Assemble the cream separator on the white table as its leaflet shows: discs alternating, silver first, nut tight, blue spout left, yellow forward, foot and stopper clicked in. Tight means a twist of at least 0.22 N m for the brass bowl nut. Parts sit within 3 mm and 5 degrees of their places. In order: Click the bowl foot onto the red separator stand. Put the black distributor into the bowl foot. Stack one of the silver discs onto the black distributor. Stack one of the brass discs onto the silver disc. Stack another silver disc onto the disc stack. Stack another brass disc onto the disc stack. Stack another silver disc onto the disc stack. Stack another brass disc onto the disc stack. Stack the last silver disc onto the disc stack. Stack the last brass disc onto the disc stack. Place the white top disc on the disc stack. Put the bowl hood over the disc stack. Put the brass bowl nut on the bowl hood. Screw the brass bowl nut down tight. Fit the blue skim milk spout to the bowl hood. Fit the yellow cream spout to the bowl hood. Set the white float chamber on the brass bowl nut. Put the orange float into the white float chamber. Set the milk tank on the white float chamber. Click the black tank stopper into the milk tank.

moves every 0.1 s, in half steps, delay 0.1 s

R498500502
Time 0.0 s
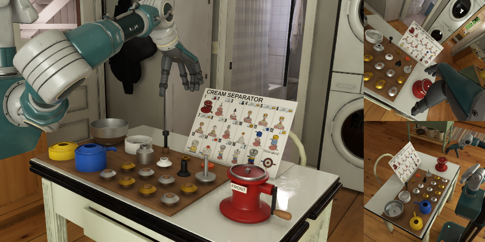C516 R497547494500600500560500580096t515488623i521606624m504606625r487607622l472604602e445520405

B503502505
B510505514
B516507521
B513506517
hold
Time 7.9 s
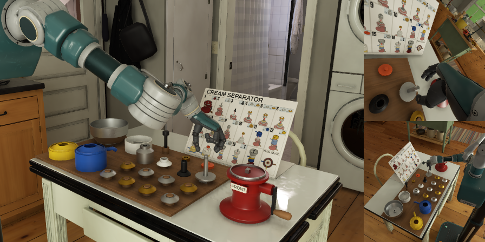C516 R523606544499600500600501509047t515516624i524578625m506578625r490540566l478539560e484548459

hold
hold
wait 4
R496496499
hold
hold
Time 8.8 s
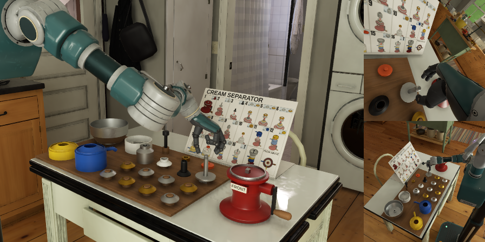C516 R524607544500600500600500508047t515516624i524578625m506578625r490540566l478539560e483549460

hold
R494520499t500506500i500495500m500495500
R490542500
R492556500i500495500m500495500
R496558499t500504500i500495500m500495500
R496556499t500504500i500495500m500495500e490518510
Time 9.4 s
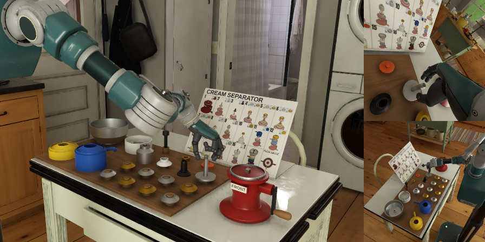C516 R523615544500600500600500508037t515521624i524573625m506573625r490540566l478539560e481552460

R498548498t500504500i500495500m500495500e494514509
R498534500t500504500i500495500m500495500
R496522499t500505500i500495500m500495500
R498510498t500505500i500495500m500495500
Rt500505500i500495500m500495500
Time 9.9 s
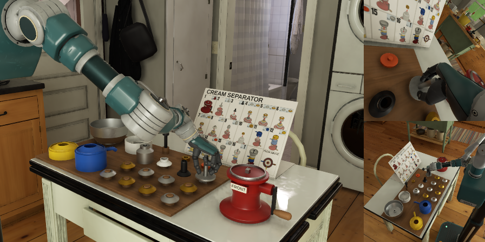C516 R522627544500600500600500508024t515527625i524565626m506565625r490540566l478539560e479556462

Rt500505500i500495500m500495500
Rt500505500i500494500m500495500
Rt500505500i500495500m500495500
Rt499505500i500500499
Rt500504498i499497498m500499499r500500499
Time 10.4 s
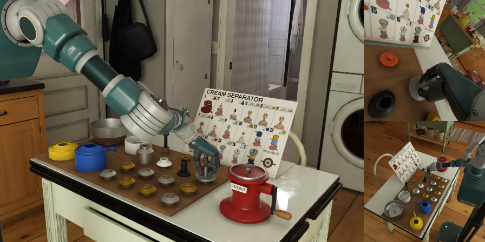C516 R522627544500600500600500508010t515533625i524559626m506558625r490540566l478539560e479556463

Rt500506497i499495498m500499498r500500497l501501498
hold
Rt501507498i499494499m500497499r500500497l501500497
Ri499495499r500500497l500500498
hold
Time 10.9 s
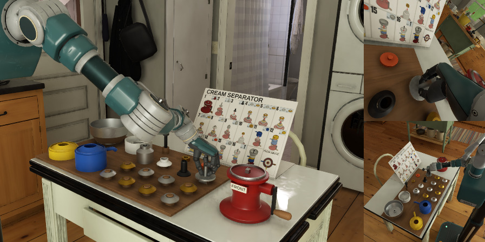C516 R522627544500600500600500508009t515534624i524558626m507557625r490540563l479539557e479556463

Rr500500497l500500498
hold
Rr500501498l500501498
hold
R498496500
R498484500
R498468498
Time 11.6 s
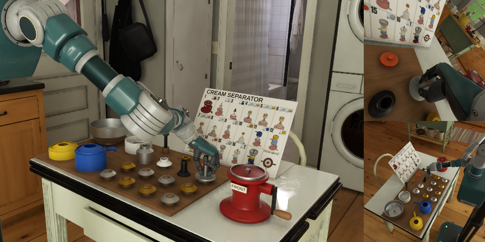C516 R522627544500600500600500508009t515534624i524558626m507557625r490541559l478541554e479556463

R498456498
R499446494t502507498r499501499l500500499
R507430484t502508498i499494498m499497499
R516416468t502509498l500501498
R526414452t502510498r500501498
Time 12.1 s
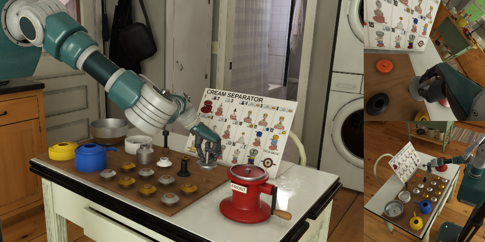C516 R523615543500600500600500508009t515534624i524558626m506557625r490541558l478541553e482551459

R533420439m500497499e524416445
R540430429r500501498l500500499
R544438422i498493498
R546450418
R548460418
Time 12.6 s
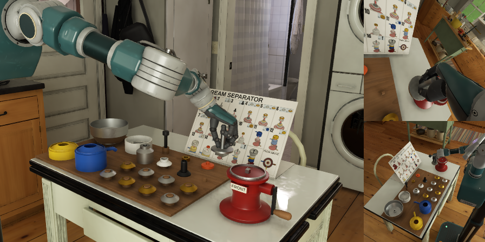C516 R535594523500600500600500508008t516535625i524559626m506556625r490543556l478541551e487528444

R550474417502500498500
R546486422
R536500434
R527508448
R518510464
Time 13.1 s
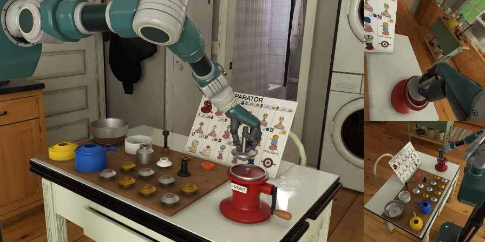C516 R547591502500600500600500508008t516535625i524559626m506556625r490543556l478541551e488497439

R508508480
R500504492
hold
hold
Rt500509497m500498499
hold
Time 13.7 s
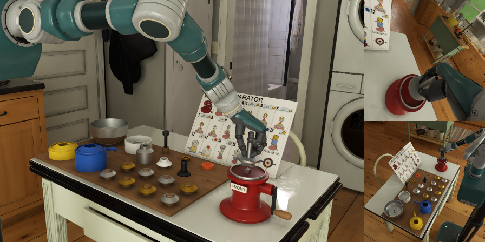C516 R550593499500600500600500508008t516535625i524559626m506556625r490543556l478541551e488495439

hold
R497500494502500498500
R496506491505500495500
R497516493505500495500
R495524497
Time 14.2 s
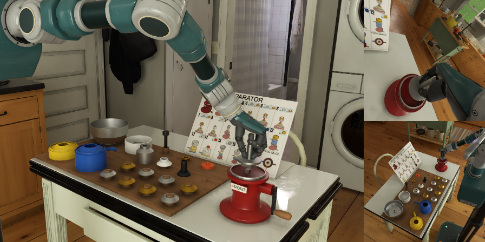C516 R550595498502600502600498508008t515535624i524558626m506556625r490543556l478541551e488494439

R496522499
R498516498
R498508498
hold
hold
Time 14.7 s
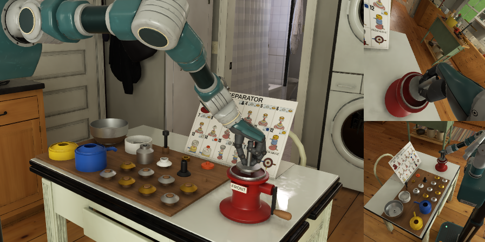C516 R550599498503600503600497508008t515534624i524558626m506556625r490543556l478541551e488499438

hold
hold
R498508498
R496516499
R496522499
R498528498
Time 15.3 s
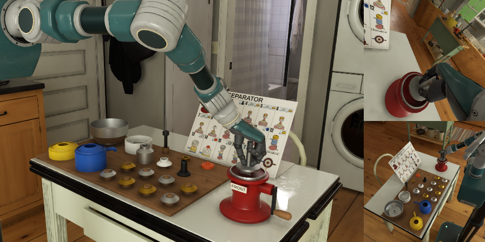C516 R550600498503600503600497508007t515534624i524558626m506556625r490543556l478541551e488501438

R497530496
hold
hold
R498514498
R496502499
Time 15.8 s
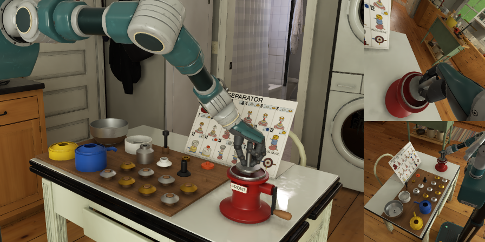C516 R550600498503600504600497508007t515534624i524558626m506556624r490543556l478541551e488502438

R496494501
R496488501
R496488501
hold
R496490501
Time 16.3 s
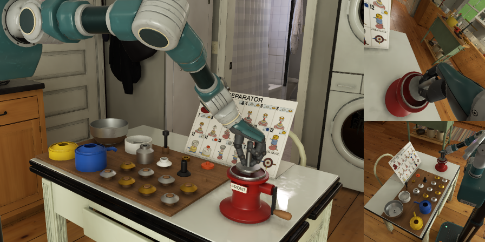C516 R550600498502600503600498508008t515534624i524558626m506556625r490543556l478541551e488500439

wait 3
Ri499494498m500497498
hold
Rt501507498i499496499m500498499
Rt500502500i500499500m500499500
Rt500499500i500501500m500501500
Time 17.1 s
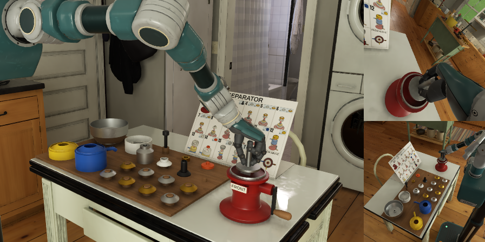C516 R550599498502600503600497508008t515534624i524558626m506556625r490543556l478541551e488499438

Rt500499500i500501500m500502500
R496494499t500499500i500502500m500502500
R496476501t500498500i500503500m500503500
R496456501t500495499i499507499m500507500r500499501l500499501
R496444501t500490499i500511499m500512500r500499504l501499504
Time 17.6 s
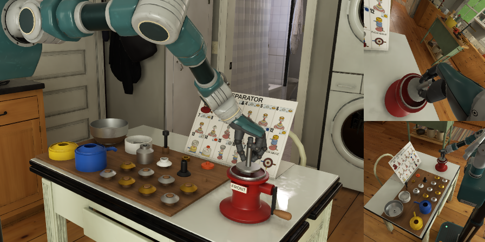C516 R550595498503600503600497508014t515531625i524561626m506559625r490543556l478541551e488496439

R494442501t500486499i500515499m500516500l501499503
R489442508t500485500i500515500m500516500r500499507l501499505
R480448522500498500500l500499504
R463466544500496500500r500499505l500499504
R449490565498494500500r500500502e508526500
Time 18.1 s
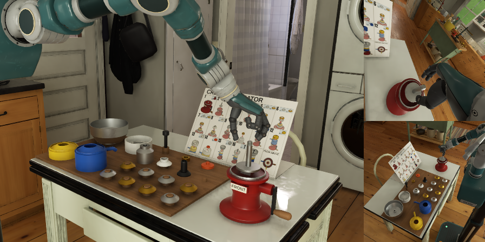C516 R547580502503600503600497509051t514514624i524580625m506580625r490541564l478539557e486483440

R441514576498492502500r500500502
R439530577498492502500l501500501
R442540572498494502500
R444546568498494500500e486686503
R444550570498494500500
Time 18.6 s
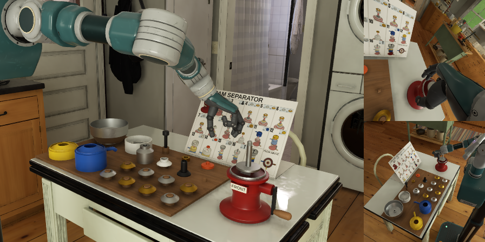C516 R533585520501600502599498515053t515512624i523581625m506580625r490541566l479539559e488509438

R445552574500494500500
R444556572500494500500
R446556569498494500500
R448558567498494500500
R449560565500494500500
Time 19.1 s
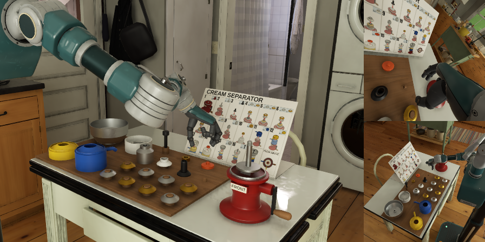C516 R519599539501600501598499520053t515512624i523581625m506580625r490541566l479539560e483544451

R451558562500494502500
R454552558500494502500
R462544546500496500500
R470536534500496500500
R482522524e494512522
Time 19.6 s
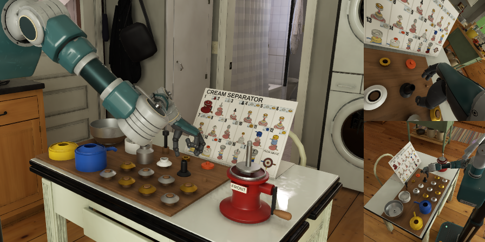C516 R506615557500600500597500526053t515512624i523581625m506580625r490541566l479539560e477560465

R488512514
R493506505
hold
hold
hold
hold
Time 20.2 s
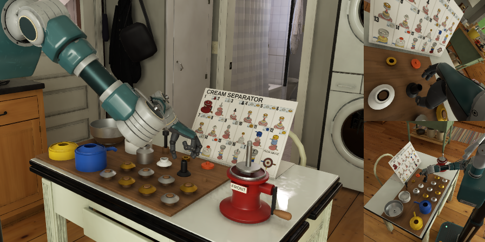C516 R504618560500600500596500527053t515512624i523581625m506580625r490541566l479539560e475562468

R498520498t500506500i500494500m500495500
R498540498t500512500i500489500m500489500
R496540499t500512500i500488500m500488500
R498528498t500511500i500488500m500488500
R498514498t500509500i500489500m500489500
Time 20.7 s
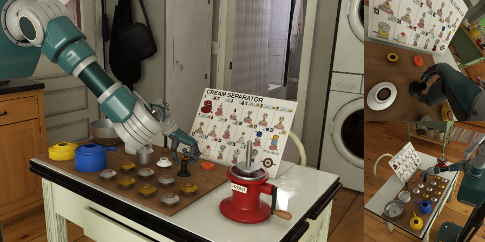C516 R504625559499600500596500527031t515523624i523570626m506570625r490541566l479539560e474564469

R498504498t500509500i500494500m500495500
Rt500503500i500496500m500496500
Rt501500499i500498499m500499499
Rt501504498i499495498m500497498r500500498l500500498
Rt501507498i499495498m500496498r500500497
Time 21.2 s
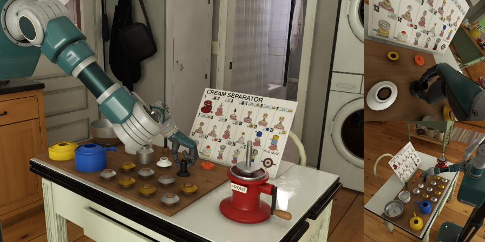C516 R504626559500600500596500526019t515528624i524562626m506562625r490541566l479539559e473565469

Rt501508498m500497499l501500497
Rt501508498r500500497l501501497
Rr500500497
Rl500500498
Rr500500497l500500498
